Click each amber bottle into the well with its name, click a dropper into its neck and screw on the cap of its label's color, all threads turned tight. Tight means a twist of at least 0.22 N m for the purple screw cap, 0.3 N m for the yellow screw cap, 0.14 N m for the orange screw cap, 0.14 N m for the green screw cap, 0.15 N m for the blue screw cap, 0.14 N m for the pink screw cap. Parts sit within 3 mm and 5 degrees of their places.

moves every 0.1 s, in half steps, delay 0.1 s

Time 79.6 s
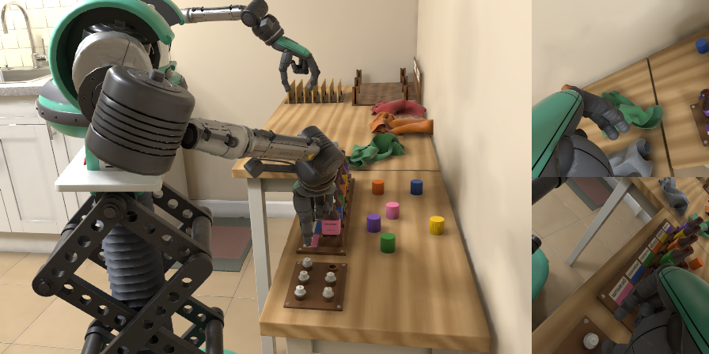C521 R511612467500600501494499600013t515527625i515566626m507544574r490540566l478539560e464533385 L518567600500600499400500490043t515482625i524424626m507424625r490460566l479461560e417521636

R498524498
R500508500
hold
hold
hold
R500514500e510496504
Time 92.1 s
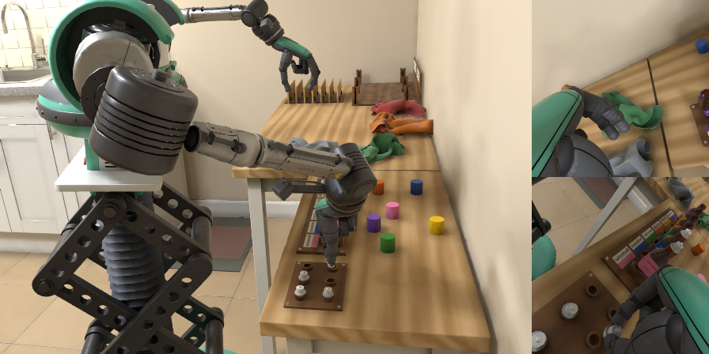C521 R521613454500600500490500600002t515534624i516557626m507544565r490541558l479541552e465533385 L518567599500600499400500490043t515482625i524424626m507424625r490460566l479461560e417521636

R514412584
R518426604e565492529
R520444618
R521458626
R521470630
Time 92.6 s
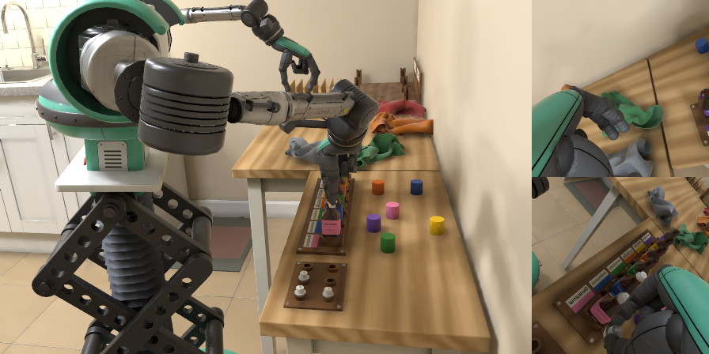C521 R525594478500600499490501600002t515534624i516557626m507544565r490542557l479541552e476530390 L518568600500600499400500490043t515482625i524424626m507424625r490460566l479461560e417521636

R521480630
R521492628e586500584
R521504626502500500500e580500592
R518514614
R516526596
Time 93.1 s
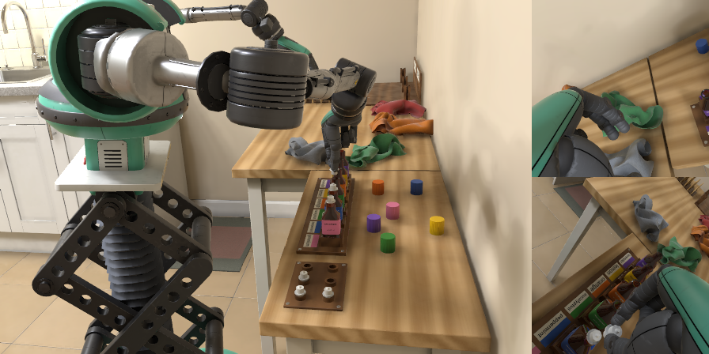C521 R530592510499600499490501599002t515534624i516557626m507544565r490542557l479541552e498531409 L518567600500600499400500490043t515482625i524424626m507424625r490460566l479461560e417521636

R511530570
R507534542
R504526518
R502514504
hold
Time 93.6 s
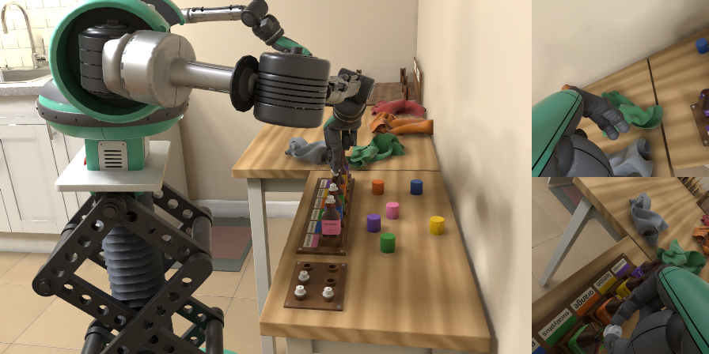C521 R532598523500600499490501600002t515534624i516557626m507544565r490542557l479541552e506535423 L518567600500600499400500490043t515482625i524424626m507424625r490460566l479461560e417521636

hold
R500500500
hold
R500506500
R500512502
R498516502
R498514500
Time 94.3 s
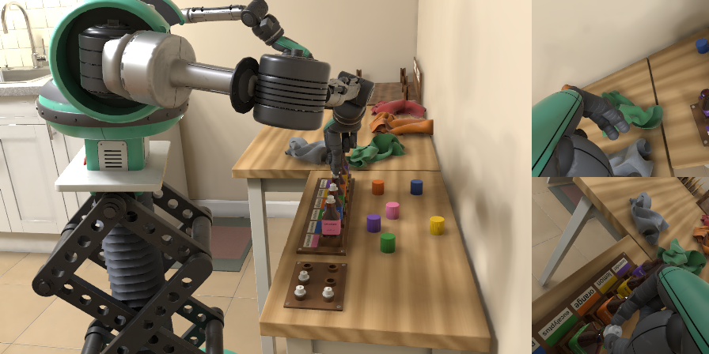C521 R532600523500600500490500600002t515534624i516557626m507544565r490542557l479541552e506536423 L518567600500600499400500490043t515482625i524424626m507424625r490460566l479461560e417521636

R500516498
R500516498
R500516500
R500518500
hold
